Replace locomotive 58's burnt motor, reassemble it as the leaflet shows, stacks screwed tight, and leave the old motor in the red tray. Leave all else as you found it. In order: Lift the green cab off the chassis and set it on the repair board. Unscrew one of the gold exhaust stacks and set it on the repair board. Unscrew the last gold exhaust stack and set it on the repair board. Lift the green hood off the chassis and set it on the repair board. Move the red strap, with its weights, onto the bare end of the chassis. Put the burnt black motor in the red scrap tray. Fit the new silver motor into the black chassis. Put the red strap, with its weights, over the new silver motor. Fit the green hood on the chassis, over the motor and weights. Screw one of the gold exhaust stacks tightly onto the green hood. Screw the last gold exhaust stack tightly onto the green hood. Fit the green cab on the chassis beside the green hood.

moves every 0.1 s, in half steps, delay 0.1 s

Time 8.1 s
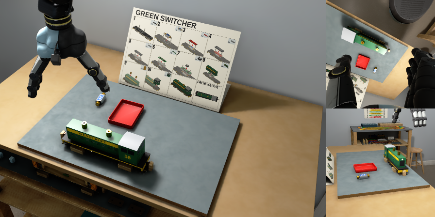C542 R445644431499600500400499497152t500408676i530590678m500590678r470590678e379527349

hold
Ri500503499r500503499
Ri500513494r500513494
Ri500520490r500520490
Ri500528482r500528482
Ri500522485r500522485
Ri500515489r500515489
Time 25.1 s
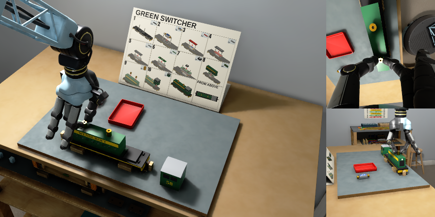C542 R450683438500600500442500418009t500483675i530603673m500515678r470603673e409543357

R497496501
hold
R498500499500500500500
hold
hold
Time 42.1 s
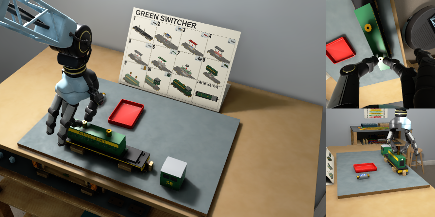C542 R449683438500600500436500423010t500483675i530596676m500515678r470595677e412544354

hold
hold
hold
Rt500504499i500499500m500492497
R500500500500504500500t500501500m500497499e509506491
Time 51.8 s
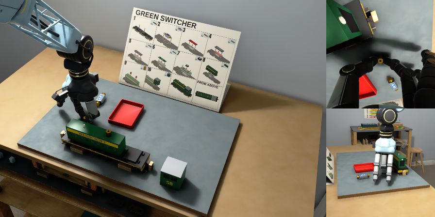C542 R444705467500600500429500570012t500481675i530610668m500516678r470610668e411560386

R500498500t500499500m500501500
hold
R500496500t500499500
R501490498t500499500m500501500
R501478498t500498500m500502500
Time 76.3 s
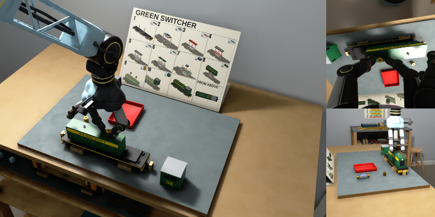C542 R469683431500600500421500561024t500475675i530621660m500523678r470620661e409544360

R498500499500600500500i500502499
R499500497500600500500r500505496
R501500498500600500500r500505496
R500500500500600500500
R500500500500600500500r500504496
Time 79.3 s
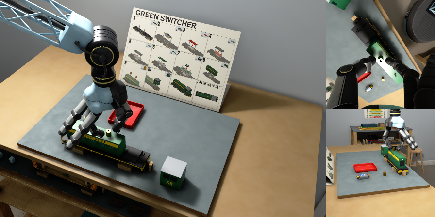C542 R469682431500600500411500455025t500475675i530624658m500523678r470625657e370558409

hold
R500500500500498500500
R498502499500496500500t500504500m500496500
hold
Rm500496500
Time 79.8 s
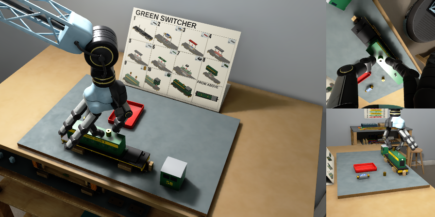C542 R469683431500600500411500454022t500477675i530624658m500522678r470625657e370558409

Rt500504500m500496500
Rt500504500m500496500
Rt500504500m500496500
R500500500500494500500t500499500m500496500
R500500500500462500500t500501499m500497499r500499501
R500500500499426502500t500504498i500498502m500493497r500495504
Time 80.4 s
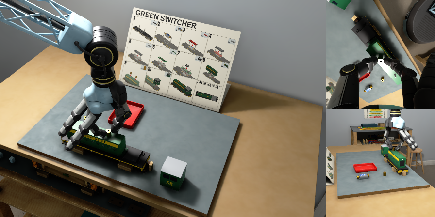C542 R469683431500600500413500451014t500480676i530624658m500517678r470625657e370558408

R500498500499404502500t500508497i500493506m500489495r500493506
R502498501500398500500i500490508m500490496r500493506
R499498502500398500500i500491507r500492506
R499498502500398500500i500492506r500492506
R500498500502398501500i500492505r500492506
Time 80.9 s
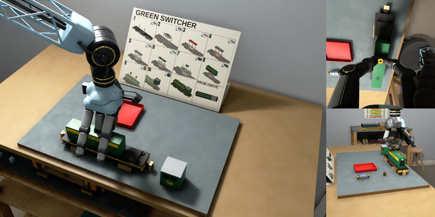C542 R469683431500600500479500402010t500482675i530614665m500516677r470616664e376552400

R500496500502398501500i500492505m500490496r500492505
R500498500500398500500i500493505r500492505
R500498500500398500500i500492504r500493504
R500498500499400502500i500494503r500492504
R500498500499400502500i500499500
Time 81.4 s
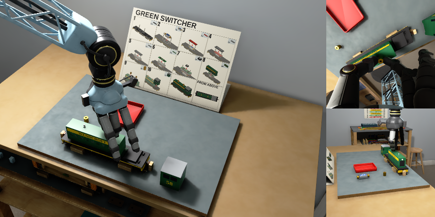C542 R469683431500600500564500423010t500482675i530603673m500516677r470605672e383548391

R500498500500398500500i500497501r500494503
R498496499502398501500i500495502r500494503
R498498499502398501500
R500498500500398500500i500495502
R500496500500398500500
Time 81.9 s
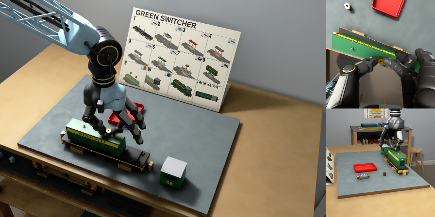C542 R469683431500600500600500502010t500482675i530597675m500516677r470596676e390545382

R498498499499398502500
R498498499499398502500
R500496500500398500500
R499496502500400500500
R499496502500400500500
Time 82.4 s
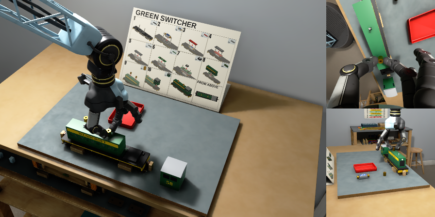C542 R469683430500600500560500580010t500482675i530595676m500515677r470595676e396544375

R499496502500398500500
R499496502500398500500
R499496502500398500500
R499496502500398500500
R499496502500398500500
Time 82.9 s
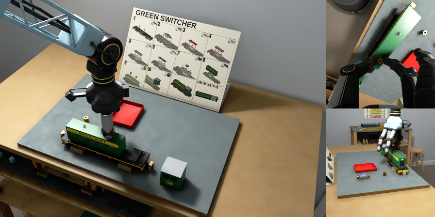C542 R469683431500600500475500597010t500481675i530595676m500515677r470595676e402543367

R499496502500400500500
R499496502500400500500
R499496502500398500500
R499496502500398500500
R499496502500398500500
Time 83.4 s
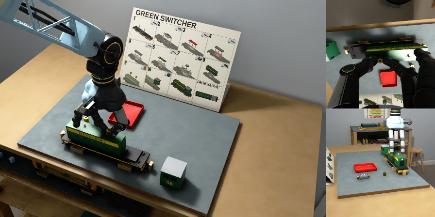C542 R469683431500600500409500541010t500481675i530595676m500514677r470595676e409544360

R499496502500398500500
R499496502501398498500
R499496502501398498500
R499498502500398500500
R502500501500400500500
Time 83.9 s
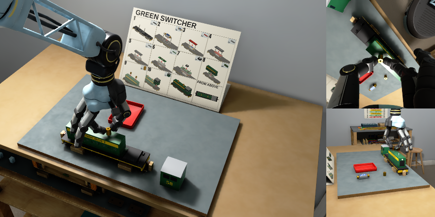C542 R468682431500600500411500453010t500482675i530595676m500515677r470595676e416546353

R502498501500424500500
R500496500501462498500e520508477
R499496502
hold
hold
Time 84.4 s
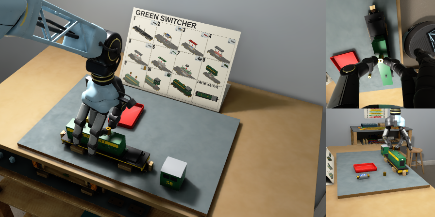C542 R469682431500600500440500420010t500482675i530595676m500516677r470595676e422549346

hold
hold
R501480503m500491497e503502486
R501462507500504500500t500504499m500493498e505500478
R504460518500524500500i500501500m500494498r500501499
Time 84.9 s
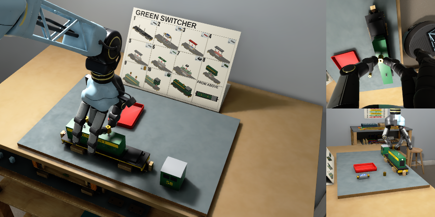C542 R469680431500600500439500420010t500482675i530595676m500516677r470595676e422549346

R503474531499548502500t500503499i500503499m500495498r500503498
R502492542499572502500i500505498r500505497
R502502542500586500500t500502499i500506497m500496499r500507497
R502510538502594501500i500507496r500507497
R502512538502596501500i500507496r500507497
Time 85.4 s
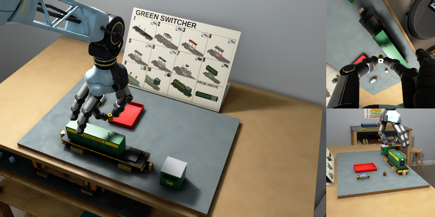C542 R469676440500600500407500463011t500482675i530600674m500516678r470601673e419549352

R503516536500596500500i500506497m500496499r500505497
R502522533500596500500i500505497r500504497
R501528528500594500500r500503498
R502542524500570500500
R502560522500540500500t500502500i500502499r500502499e515528536
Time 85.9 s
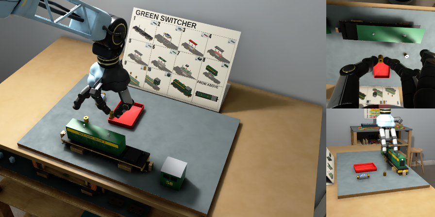C542 R470682449500600500412500548012t500482675i530608669m500516678r470608669e415552367

R498582515500516500500e526538531
R501596507r500501499
R499586502501500498500
R497562501
R498534499
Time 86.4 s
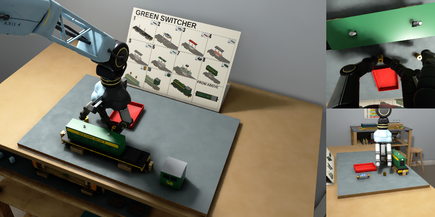C542 R470702451500600500416500554012t500481676i530609669m500516678r470609668e422561375

R498520499
R500510500
hold
hold
Rm500498499
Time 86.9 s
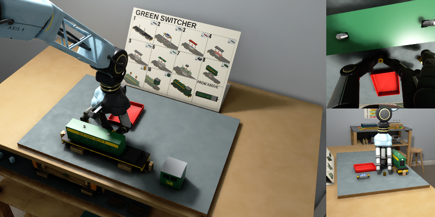C542 R470705451500600500416500554012t500481676i530610669m500516678r470610668e422562375

Rt500501500m500499500
Rt500499500m500501500
R500498500
R500490500t500498500m500501500
R500480500t500498500m500501500
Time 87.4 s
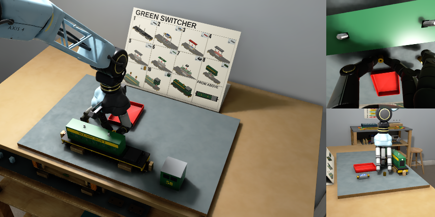C542 R470705451500600500416500554014t500480676i530610669m500518678r470610668e422562375

R500466500t500496500m500504500
R500452500t500492500i500507495m500508500r500507496
R499426497t500490500i500511492m500511500r500511493
R497406496500502500500t500488500i500512491m500512500r500511492
R494408490500512500500t500488500i500509493m500512500r500507494
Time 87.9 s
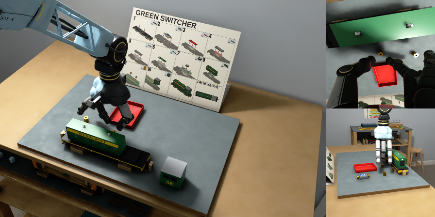C542 R470690450501600500416500554034t500471676i530619662m500528678r470619662e417555370

R489428483499528502500t500487500i500505495m500512500r500505496
R484452475499558502500t500487500i500503497m500512500r500504496
R481466473499586502500t500491500
R478478469499600502500
R477488467499600502500
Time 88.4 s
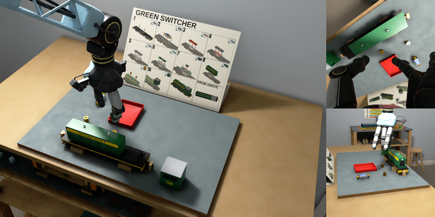C542 R466677445500600500449500586062t500457676i530624657m500542678r470624658e408547368

R477494464499598502500
R475496463500598500500
R476502466500590500500e465480497
R480512470500560500500
R486520476499530502500
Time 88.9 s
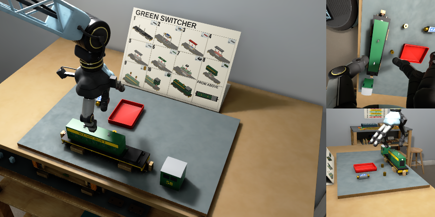C542 R460677437501600501530499595064t500455676i530624657m500543678r470625657e397541368

R492516486499510502500
hold
hold
hold
R500508500t500501500m500499500
R500516500t500504500m500496500
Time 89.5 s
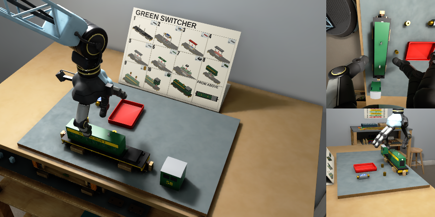C542 R459679434500600500537500593064t500455676i530624657m500543678r470625657e396540368

R500528500500502500500t500505500m500495500
R500534500t500505500m500495500
R499536497t500505500m500495500
R499536497t500505500m500495500
R500530500t500506500m500495500
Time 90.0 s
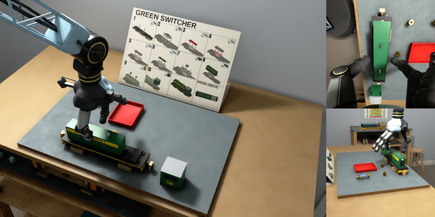C542 R459686434500600500538500593054t500460676i530624657m500538678r470625657e398542370

R500522500t500506500m500495500
R500512500t500506500m500495500
Rt500506500m500495500
Rt500506500m500495500
Rt500506500m500495500
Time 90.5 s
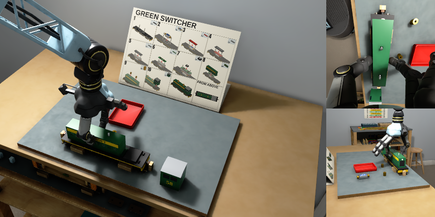C542 R459691434500600500538500593039t500468676i530624657m500530678r470625657e400544372

Rt500503499m500496499
Rt500506498i500496504m500489497r500495504
Rt500510496i500493506m500482494r500493506
Rt500512496m500481494r500493506
Rt500513496i500492506m500481494r500492506
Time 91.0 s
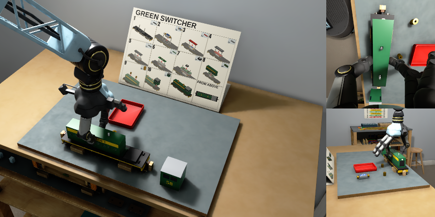C542 R459691434500600500538500593035t500470676i530620661m500528678r470620661e400544372

R500496500i500492506r500492506
R500482500i500492506r500492506
R500466500i500492505r500492505
R500454500i500492505r500492505
R500450500i500492505r500492505
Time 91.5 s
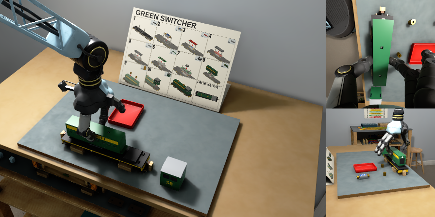C542 R459687434500600500538500593034t500471676i530608669m500528678r470608669e399543371

R500450500i500492505r500492505
R500448500i500493504r500492504
R502448501
R508450502
R528462511i500498500r500497501
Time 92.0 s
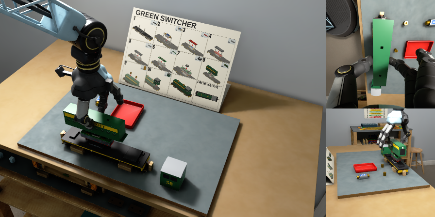C542 R459673434500600500538500593034t500471676i530599675m500528678r470597675e393538366

R553478520
R581506531i500498501r500498501
R599524539i500497501
R606538543
R607544542
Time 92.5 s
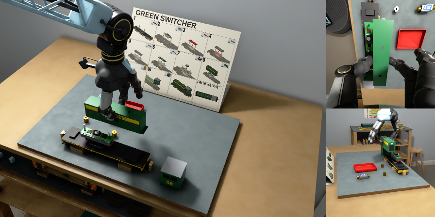C542 R477673441499600500538500593034t500471676i530595676m500528678r470595676e402545371

R606544541
R607544542
R605546542
R605550542
R598556538
